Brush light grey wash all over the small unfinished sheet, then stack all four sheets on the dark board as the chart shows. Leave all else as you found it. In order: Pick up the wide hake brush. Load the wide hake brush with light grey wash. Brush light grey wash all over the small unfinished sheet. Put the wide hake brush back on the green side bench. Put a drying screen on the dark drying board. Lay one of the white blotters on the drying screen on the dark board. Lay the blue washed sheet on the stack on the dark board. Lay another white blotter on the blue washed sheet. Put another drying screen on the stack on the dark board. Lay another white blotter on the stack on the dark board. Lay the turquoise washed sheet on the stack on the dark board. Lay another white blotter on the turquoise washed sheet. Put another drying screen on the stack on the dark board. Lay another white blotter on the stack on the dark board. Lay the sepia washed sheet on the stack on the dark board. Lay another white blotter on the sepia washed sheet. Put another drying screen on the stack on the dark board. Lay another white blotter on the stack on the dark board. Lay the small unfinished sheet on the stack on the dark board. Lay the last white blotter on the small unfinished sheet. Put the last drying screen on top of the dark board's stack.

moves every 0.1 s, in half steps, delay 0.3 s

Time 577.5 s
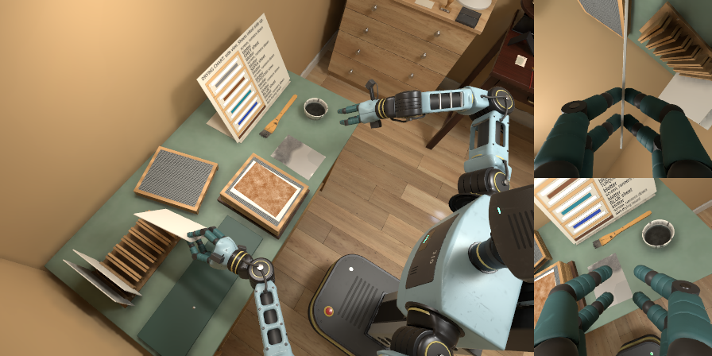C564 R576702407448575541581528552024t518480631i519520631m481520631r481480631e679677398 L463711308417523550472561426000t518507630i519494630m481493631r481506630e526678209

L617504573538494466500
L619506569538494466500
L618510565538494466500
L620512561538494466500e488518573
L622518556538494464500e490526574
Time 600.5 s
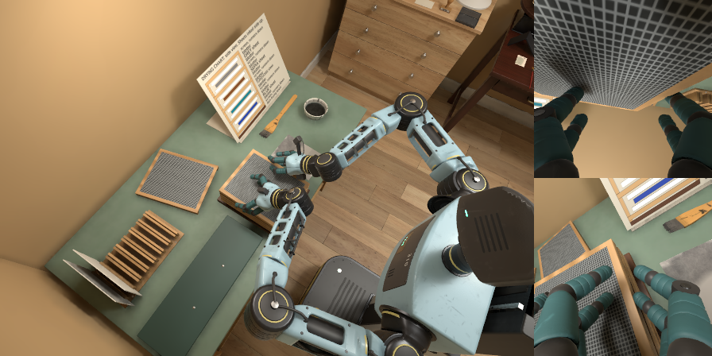C564 R519732379435562544573538556024t518480631i519520631m481520631r481480631e617683396 L496732348438567541456514411090t518553631i519447631m481447631r481554631e509674254

hold
R504498500 L501498496
R507496505e505494504 L497496490t501492500
R510492508e509492504 L494492487
R509486510e511490504 L494486487
R509474510m500493498r500500501e511486504 L494474487t500496501e499496493
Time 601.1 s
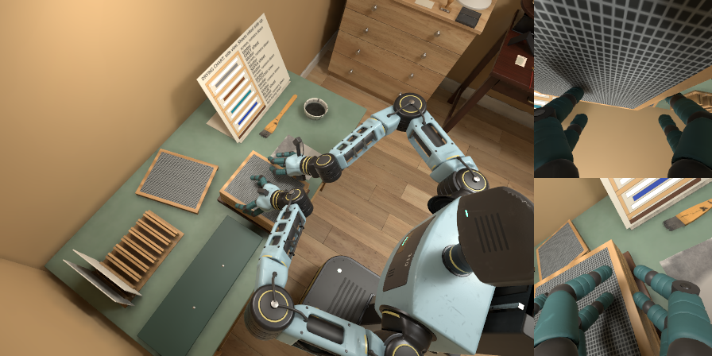C564 R519733379435562544573538556024t518480631i519520631m481520631r481480631e618683396 L496733347438567541456514411089t518552631i519447631m481447631r481554631e509675254

R508462507m500496499 L494462489t500499501e498484484
R508452507m500499500 L494452489t500501501e499480482
R508442507m500505502 L494444489t500505500e500474483
R508438507m500508502 L496438490t499505499e500474483
R508438507 L496438490t499504499e502470484
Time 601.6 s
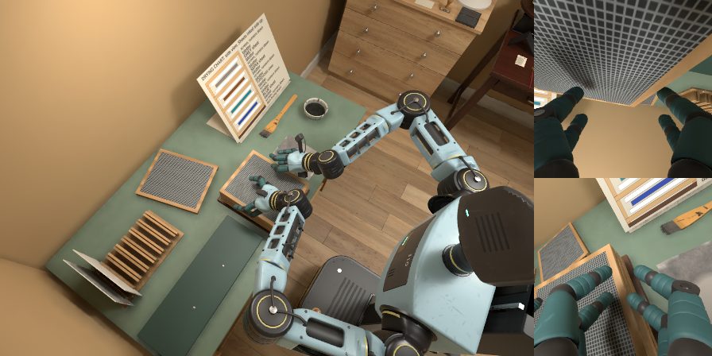C564 R520729381434562543573538556024t518480631i519520631m481512629r481480631e620680397 L495729345438567541456514411083t519547632i519447631m481447631r481554631e509672251

R507454505500502500500 L497452492
Lt500501500
hold
hold
hold
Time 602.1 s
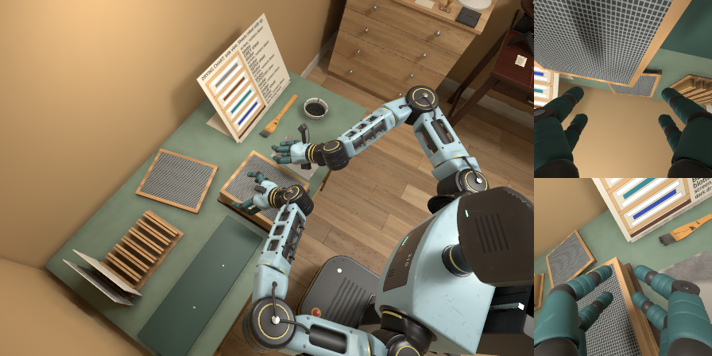C564 R521719382434562544573538556024t518480631i519520631m481519631r481480632e623676397 L494718344438567541456514411089t518552631i519447631m481447631r481554631e509667248

R501498498
R507496503 L497498490501500503500t500494500i500506500m500506500r500494500
R539482520498500495500 L473496461502496512500t500488500i500512500m500512500r500488500
R575468543497500490500 L443496427503490520500t500488500i500512500m500512500r500488500
R605454560494502487500 L417500402503484529500t500488500i500512500m500512500r500488500
R621450568495502485500 L404510390503482536500t500488500i500512500m500512500r500488500e490514418
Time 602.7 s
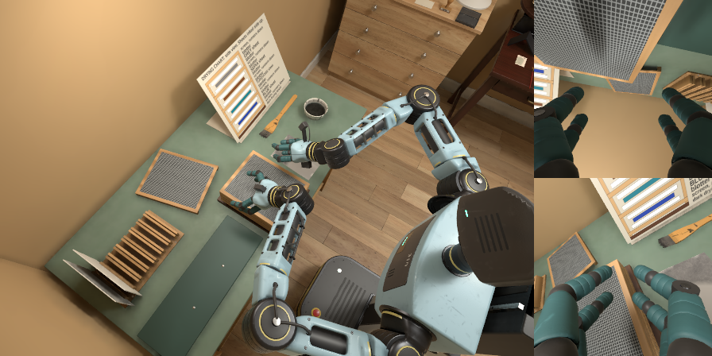C564 R522718383435562544574538556024t518480631i519520631m481519631r481480632e624676397 L494718343438566541456514411083t518549631i519450631m481450631r481551631e509667247

R627446571493502484500 L398522390504480538500t500488500i500512500m500512500r500488500e492524423
R628448573494502483500 L394536395503480540500t500488500i500512500m500512500r500488500e495528433
R630448574494504483500 L392550398503480540500t500488500i500512500m500512500r500488500e496540447
R623450569494504483500 L397556407503480540500t500488500i500512500m500512500r500488500e496544462
R592462550 L426546431503486531500t500494500i500511500m500511500r500488500
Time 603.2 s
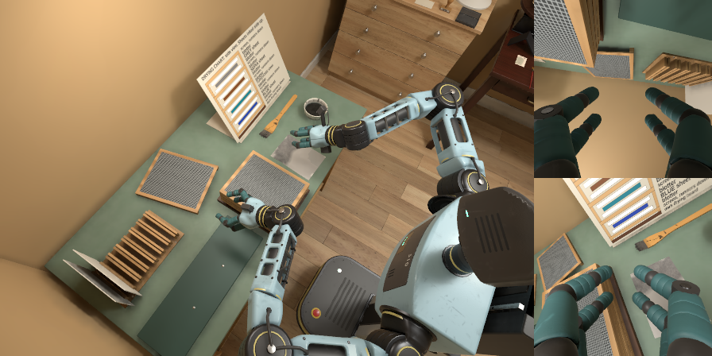C564 R541710394440568542577534554024t518480631i519520631m481519631r481480632e648675399 L477719326422552536463508408045t518530631i519468631m481468631r481533631e507670232

R555476529 L458528459t500496500i500506500m500505500r500495500
R525490512 Li500502500
Lt500495498i500506498m500506498r500495498
Lt500499500i500502500m500502500r500498500
Lr500498500
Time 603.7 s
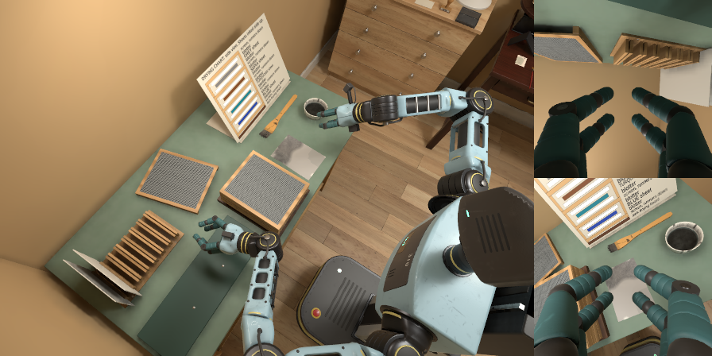C564 R560702405446574541580529552024t518480631i519520631m481519631r481480632e663676396 L461726312410534529471503404018t518517631i519483631m481482631r481518631e506676226

L501498498
Lt500501500i500499500
R501496498 L501494498
R501486498e497486501 L501484498e499486502
R501470498e497470501 L501470498e501470503
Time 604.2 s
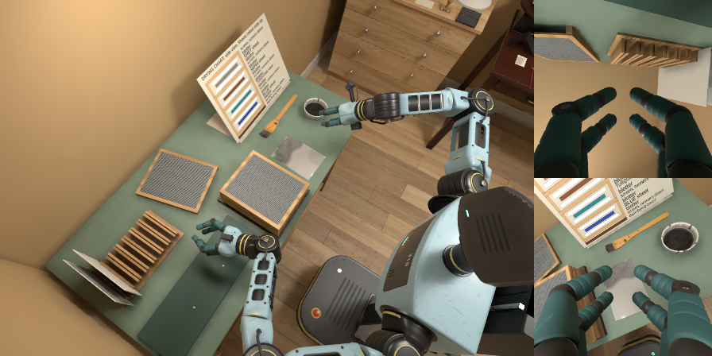C564 R560702405447574541581529552024t518480631i519520631m481519631r481480632e663676396 L461727311410533528471503404015t518515631i519485631m481484631r481516631e506676226

R503450499e497454501 L501452498e499454502
R503434497e497442501 L503436499e500442500
R503426497e496436500 L503426499e500436500
R501426498e496434500 L501426498e500434500
R501436498e496438500 L501436498e499440502
